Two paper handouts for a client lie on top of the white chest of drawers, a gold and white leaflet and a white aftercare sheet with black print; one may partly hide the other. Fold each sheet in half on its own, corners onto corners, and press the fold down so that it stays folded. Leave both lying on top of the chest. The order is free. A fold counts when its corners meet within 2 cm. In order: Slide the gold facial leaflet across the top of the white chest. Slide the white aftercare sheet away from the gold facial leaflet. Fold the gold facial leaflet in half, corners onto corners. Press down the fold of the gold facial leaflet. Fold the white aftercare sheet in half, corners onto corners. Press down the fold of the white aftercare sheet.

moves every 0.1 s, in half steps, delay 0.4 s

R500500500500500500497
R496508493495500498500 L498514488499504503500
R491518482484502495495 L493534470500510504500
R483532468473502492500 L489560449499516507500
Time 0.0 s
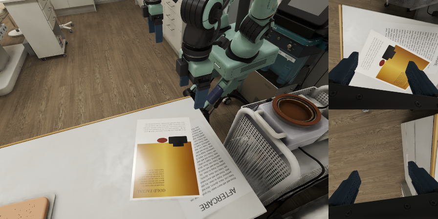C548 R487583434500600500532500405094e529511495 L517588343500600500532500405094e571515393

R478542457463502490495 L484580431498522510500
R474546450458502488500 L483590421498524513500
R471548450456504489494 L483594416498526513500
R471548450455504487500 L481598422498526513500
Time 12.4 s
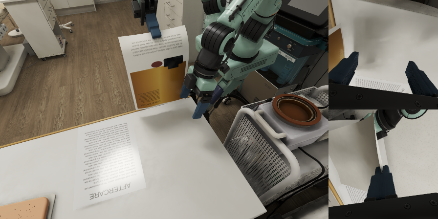C548 R492559375527554420518416449002e515527486 L521606350477597492533500405094e582509395

R524564424481500494500 L520498585
R524574422478502493500 L512500553
R526580421478502493500
R524584422477502491500 L501500506
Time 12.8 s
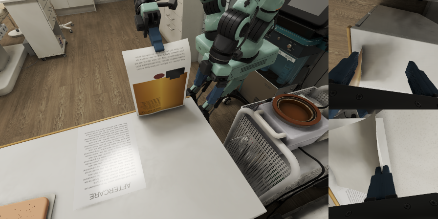C548 R495568366528554420517416449002e514534477 L534604367480598493533500406094e595501408

R524586424476500492500
R521582432476500492500
R518572443476500492500
R512556458481502494500
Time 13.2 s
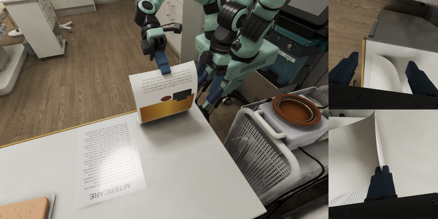C548 R500579354529544415514410459002e513544472 L535604376480598493533500405094e597500411

R507538471
R503518485
hold
hold
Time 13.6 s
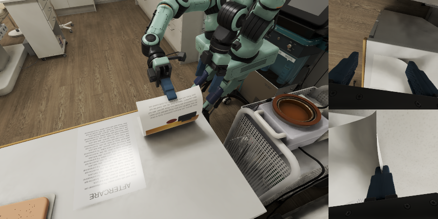C548 R504593341532530410510404472002e513563463 L535604376480598493533500405094e598500411

hold
hold
hold
hold
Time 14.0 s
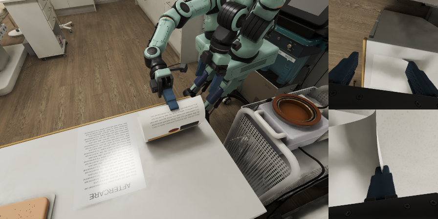C548 R505598338531525408508403477002e515571460 L535604376480598493533500405094e597500411

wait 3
L498504496
L494512489496500502500
L487524480493498508500
L481534472487498514500
L474544468485498519500
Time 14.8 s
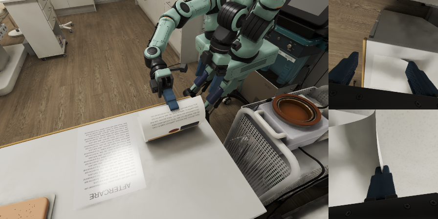C548 R505598338531525408508403476002e515570460 L535604376480598493533500405094e597500411

L469550467485498524500
L466552470486498530500
L465548476488500533500
L464540487491502534500
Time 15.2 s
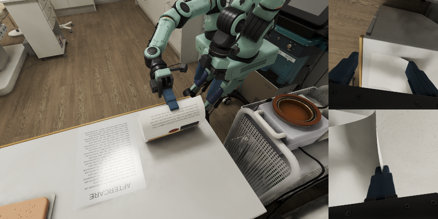C548 R505598338531525408508403476002e515570460 L533608373475596488533497406094e594502408

L469532496494502532500
L474524502497502529500
L480516506500502525500
L486510507500500518500
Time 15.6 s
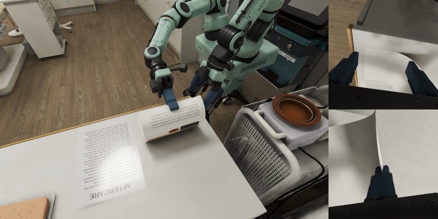C548 R505599338531525408508403476002e515570460 L528616368461590481535495406094e590504403

hold
hold
hold
L494514497498502501460
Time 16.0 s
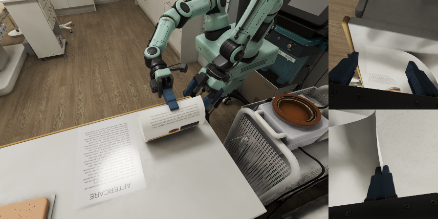C548 R505598338531525408508403476002e515570460 L523621368446581479534499406094e586508397

L486526494498502501460
L480534492500500500460
L480532492500500500479
L484526495
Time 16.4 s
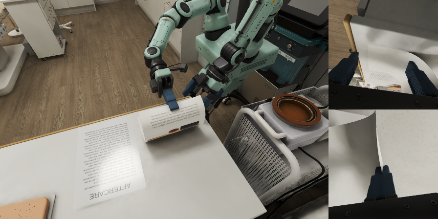C548 R505598338531525408508403476002e515570460 L522622368442579479534500406094e586508396

R500502504 L489524497
R492514524 L495522498
R485526549500498500500 L497518499
R478534566 L500512500
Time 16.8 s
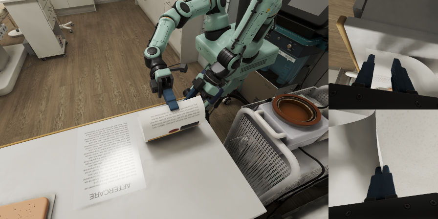C548 R505599338531525408508403476002e515570460 L519627367442579479534500406034e581512392

R476540571503498501500
R476544567505498502500
R479550563507498501500
R480554560508500503500
